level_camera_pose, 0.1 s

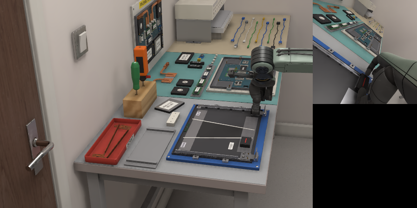R 322 736 1523, 0 100 0, 29 0 96, 25, tips 23 25 130, 24 85 131, 8 54 75, -13 52 67. Base. Camera 753, -2 42 91, 100 5 0
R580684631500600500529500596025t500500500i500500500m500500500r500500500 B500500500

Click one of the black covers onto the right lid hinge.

R580684631498600498531502595010t502527489i503475488
